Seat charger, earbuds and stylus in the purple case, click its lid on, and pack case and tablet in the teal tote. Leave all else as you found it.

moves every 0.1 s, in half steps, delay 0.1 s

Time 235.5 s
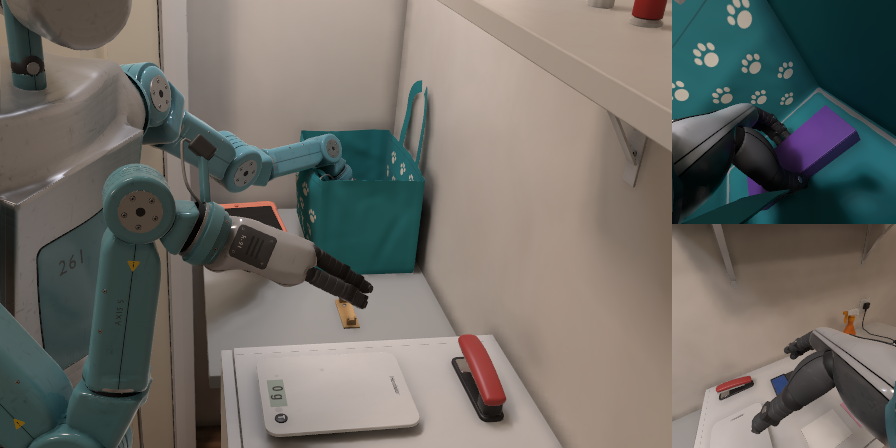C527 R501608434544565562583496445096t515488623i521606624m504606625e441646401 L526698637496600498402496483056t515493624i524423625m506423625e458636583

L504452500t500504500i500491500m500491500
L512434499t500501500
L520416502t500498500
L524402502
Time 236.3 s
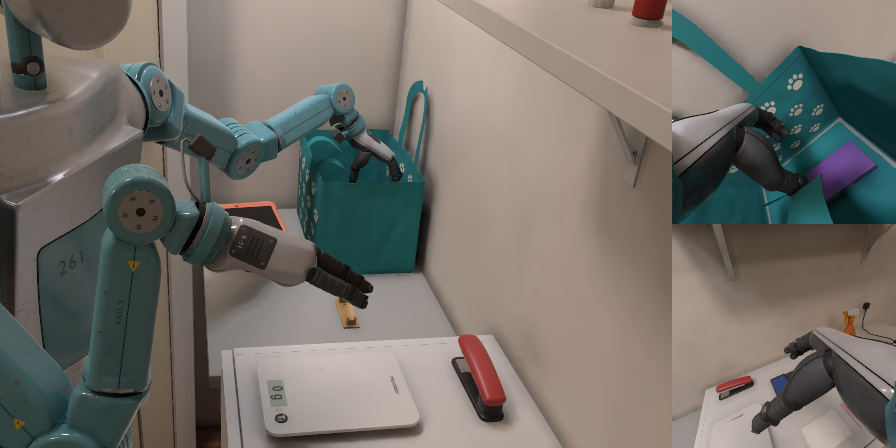C527 R501608434544565562583496445096t515488623i521606624m504606625e441646401 L531663637496600498402496483065t515494624i524414625m506414625e459628588

L478400495500500496500
L456410490504498488500
L427438483506496480500
L405468478507494474500e451580464
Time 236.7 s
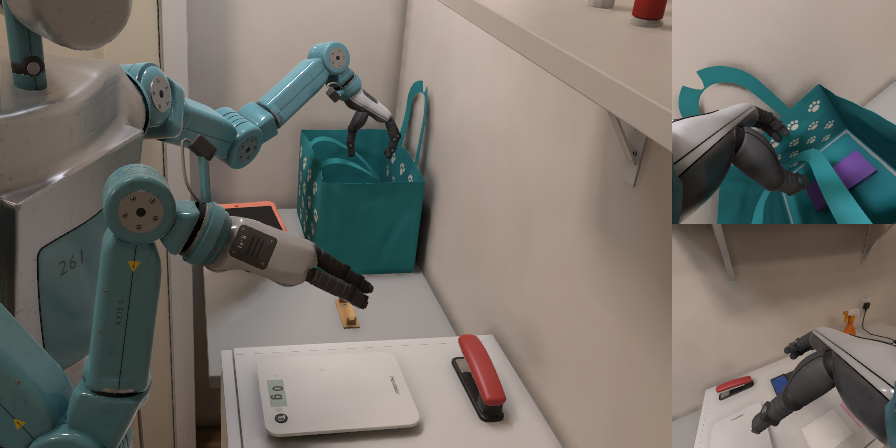C527 R501608434544565562583496445096t515488623i521606624m504606625e441646401 L524642636503600501402503482065t515494624i524414625m506414625e454631589

L391494475508494473500
L389508474510492473500
L389518474510492473500
L390526472510492473500
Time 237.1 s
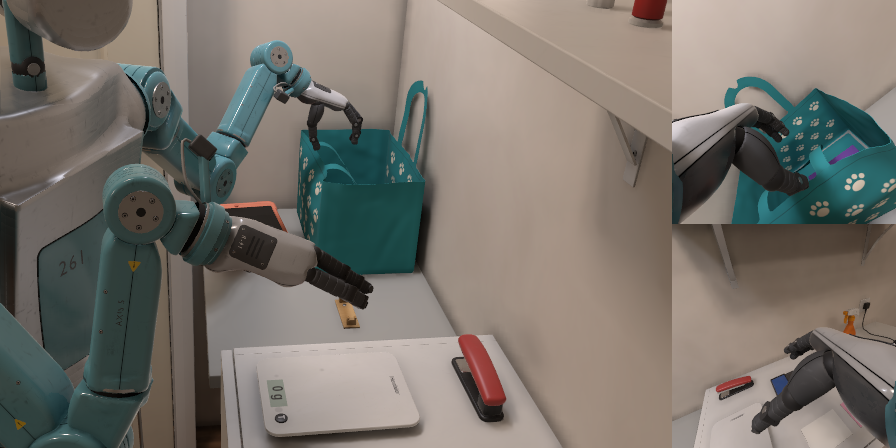C527 R501608434544565562583496445096t515488623i521606624m504606625e441646401 L502641630523597509406525478065t515494624i524414625m506414625e442649576

L394536470508494473500
L397544467508494473500e462556407
L403552466510494473500e468546399
L407558466511492472500e471538398
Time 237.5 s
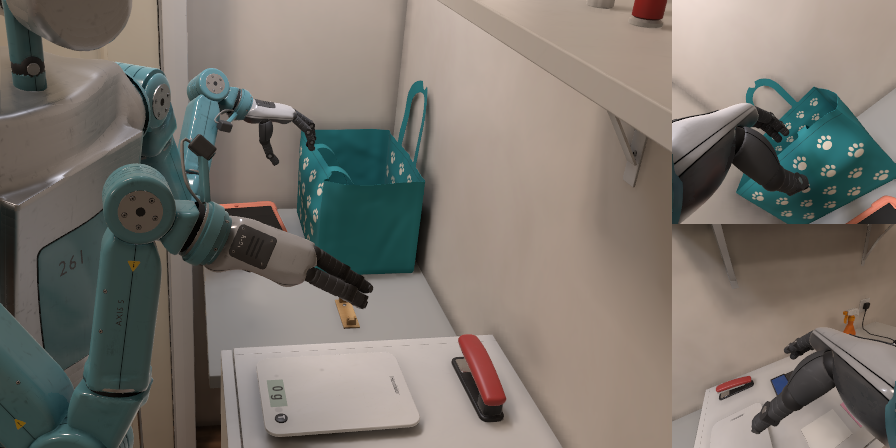C527 R501608434544565562583496445096t515488623i521606624m504606625e441646401 L480648624543589517414546476065t515494624i524414625m506414625e433662556

L407562466509492471500e473528403
L407564466508494473500e475518412
L407562466510494473500e490508426
L408564468511492472500e504504446
